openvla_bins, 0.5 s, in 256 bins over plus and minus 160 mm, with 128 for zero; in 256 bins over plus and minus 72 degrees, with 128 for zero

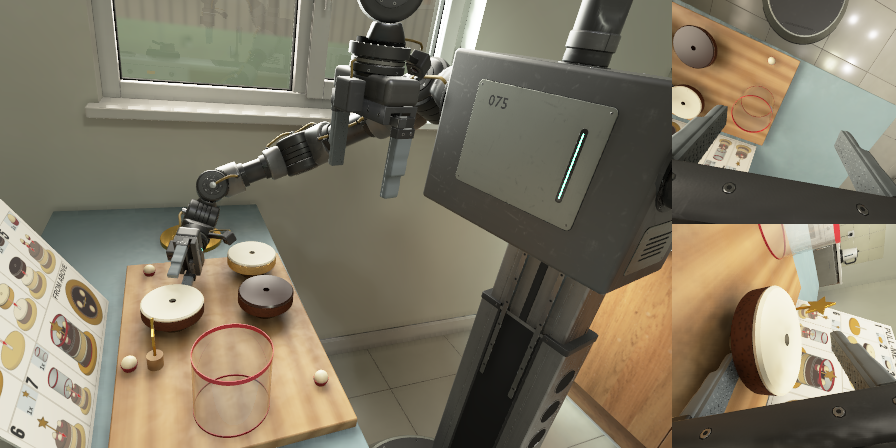R -328 131 855, -1 71 -70, 13 -70 -70, 91. L 33 -69 532, -12 89 43, 52 43 -74, 110. Base. Camera 615, 12 -89 -43

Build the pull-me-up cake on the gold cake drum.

128 128 128 128 128 128 72 128 128 128 128 128 128 255 128 128 128
